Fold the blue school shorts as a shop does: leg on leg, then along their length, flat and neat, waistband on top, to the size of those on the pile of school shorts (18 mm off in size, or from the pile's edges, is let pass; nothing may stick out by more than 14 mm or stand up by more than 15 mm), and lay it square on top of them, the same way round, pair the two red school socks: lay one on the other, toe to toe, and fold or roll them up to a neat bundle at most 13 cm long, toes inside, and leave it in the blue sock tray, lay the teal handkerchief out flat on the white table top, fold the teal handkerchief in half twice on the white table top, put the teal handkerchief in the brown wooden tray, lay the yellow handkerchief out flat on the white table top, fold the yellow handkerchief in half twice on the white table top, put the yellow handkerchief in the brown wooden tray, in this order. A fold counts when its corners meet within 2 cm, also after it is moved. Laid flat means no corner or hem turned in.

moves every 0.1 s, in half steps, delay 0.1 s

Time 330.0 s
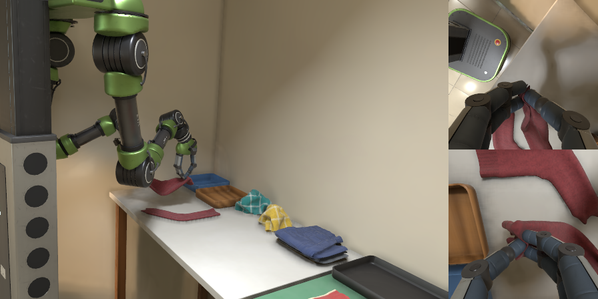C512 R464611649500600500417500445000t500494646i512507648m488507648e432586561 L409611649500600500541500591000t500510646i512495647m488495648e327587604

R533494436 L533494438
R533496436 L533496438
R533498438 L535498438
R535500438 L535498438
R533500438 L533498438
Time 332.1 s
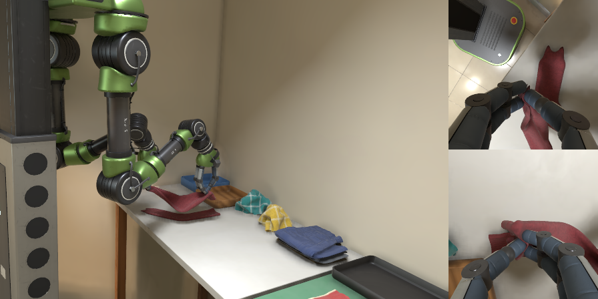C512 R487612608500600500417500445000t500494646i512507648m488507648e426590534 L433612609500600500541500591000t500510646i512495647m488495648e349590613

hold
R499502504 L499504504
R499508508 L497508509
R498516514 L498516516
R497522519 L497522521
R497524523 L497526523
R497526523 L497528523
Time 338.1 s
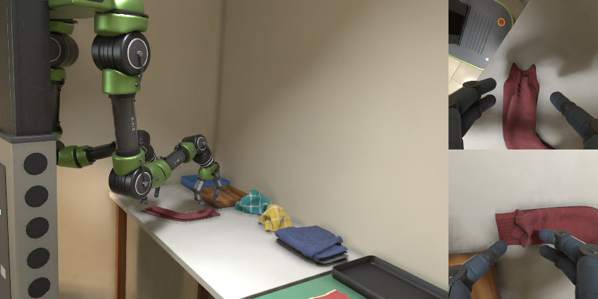C512 R488630628500600500417500445040t500471646i512528647m488528647e432589545 L432629628501600500541500591068t500543646i512458647m488458647e340590613

R487534492
R491536495
R493536497
R495532497
R498524498
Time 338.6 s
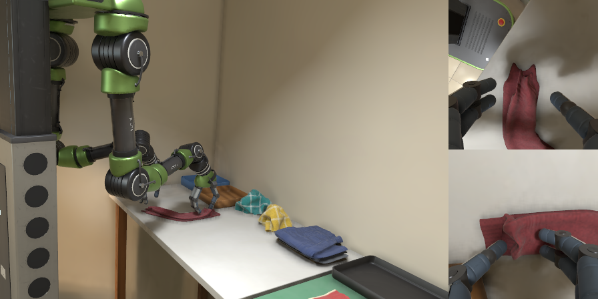C512 R486638627500600500417500445040t500471646i512528647m488528647e430590541 L432630628501600500541500591068t500543646i512458647m488458647e340590613

hold
hold
R500500498
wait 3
R500500500t500496500i500505500m500504500
R502500502t500486500i500515500m500514500
R505500503t500480499i500521499m500520499
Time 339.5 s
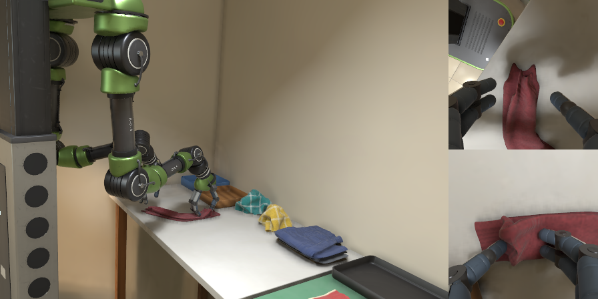C512 R486640627500600500417500445041t500470646i512528647m488528647e430590541 L432630628501600500541500591068t500543646i512458647m488458647e340590613

R507500503t500486499i500519499m500520499
R507500503t500496500i500514499m500514499
R505500503i500508499m500508499
R505498503i500503499m500501500
R505498503t500501500i500499500m500494501
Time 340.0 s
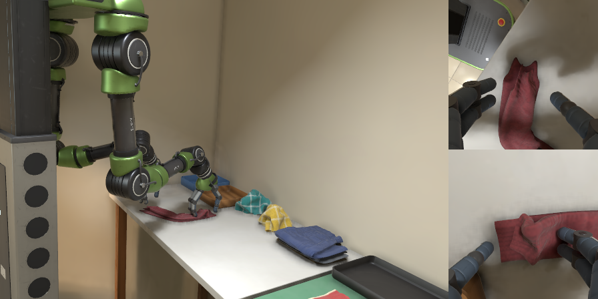C512 R487640627500600500417500445080t500454645i512551646m488551646e431590542 L432630628501600500541500591068t500543646i512458647m488458647e340590613

R505498503i500493501m500492501
R505500503i500492501
R507500503m500496500
R507498503i500496500m500497500
hold
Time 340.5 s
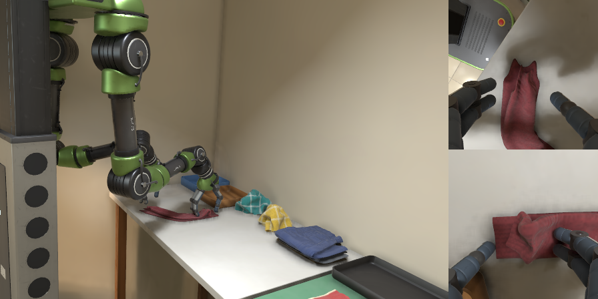C512 R488640628500600500417500445073t500455646i512546646m488545646e432589544 L432629628501600500541500591068t500543646i512458647m488458647e340590613

Ri500497501
Ri500498501
hold
Rm500501500
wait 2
R498492500i500500499
R498484500
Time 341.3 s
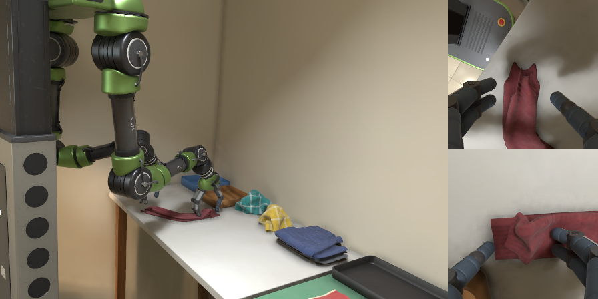C512 R489640629500600500417500445071t500455646i512543647m488544646e432589544 L432629628501600500541500591068t500543646i512458647m488458647e340590613

R500470498
R499460496i500501500
R503454491
R506454487
R509456482
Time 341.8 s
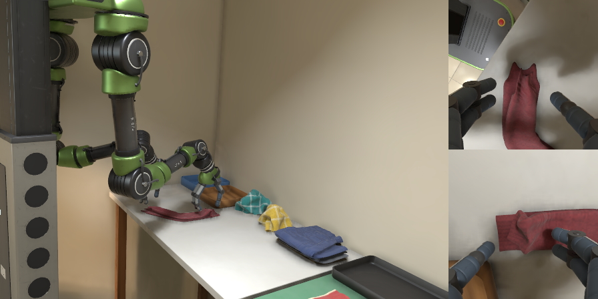C512 R489633628500600500417500445072t500455646i512543646m488544646e432589544 L432629628501600500541500591068t500543646i512458647m488458647e340590613

R511460482
R509466482
R508472487
hold
R501492496
